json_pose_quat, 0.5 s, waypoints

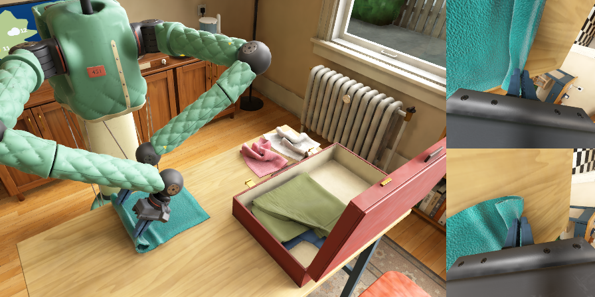R 718 -162 49, 0 -64 -76, -1 -76 64, 5. L 552 -161 48, 0 -64 -77, 0 -77 64, 6. Base. Camera 1415 -301 939, -64 44 -63, 56 83 1
{"right": {"position": [0.718, -0.162, 0.049], "rotation": [0.343, 0.939, -0.002, 0.003], "gripper": 0.005}, "left": {"position": [0.552, -0.161, 0.048], "rotation": [0.342, 0.940, -0.001, -0.002], "gripper": 0.006}, "base": [0.000, 0.000, 0.000]}

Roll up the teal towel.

{"right": {"position": [0.719, -0.140, 0.044], "rotation": [0.452, 0.892, -0.004, 0.004], "gripper": 0.007}, "left": {"position": [0.552, -0.138, 0.043], "rotation": [0.454, 0.891, -0.001, -0.002], "gripper": 0.007}, "base": [0.000, -0.001, 0.000]}
